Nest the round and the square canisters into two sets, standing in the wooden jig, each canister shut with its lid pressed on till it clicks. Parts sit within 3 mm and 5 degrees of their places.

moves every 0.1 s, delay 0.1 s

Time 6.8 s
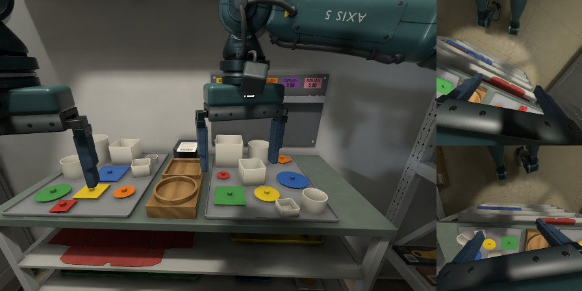C522 R510539323500600499403500477110e579498298 L442538303500600500403500477110e394497247 E487522

hold
R500498500 L500498500
R500494500e500494500 L500494500e500494500
R500488500e500487500 L500488500e500487500
R500482500e500481500 L500482500e500481500
R500478500e500479500 L500478500e500479500
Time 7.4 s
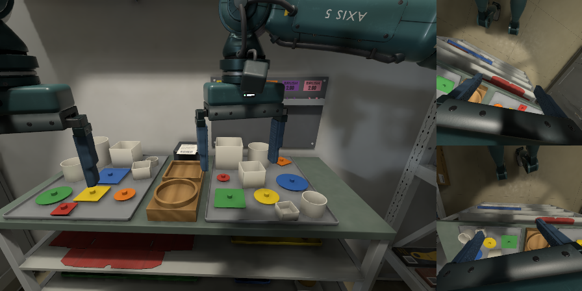C522 R510539323500600499403500477110e579498298 L442538304500600500403500477110e394497247 E487522

R500474500e499478500 L500474500e501478500
R500474500e499478499 L500474500e501478500
R500477500e500479499 L500477500e500479500
R500480500e500480500 L500480500e500480500
R500481500e500480500 L500481500e500480500
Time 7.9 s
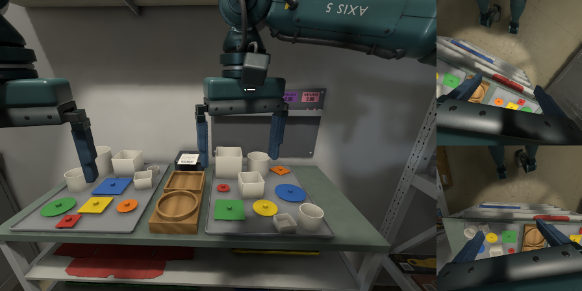C522 R510537323500600500403500477110e579498298 L442536303500600500403500477110e395496247 E487522

R500481500e500480500 L500480500e500480500
R500481500e500480500 L500481500e500480500
R500480500e500480500 L500480500e500480500
R500481500e500481501 L500482500e499480500
R500480500e500480500 L500480500e500479500
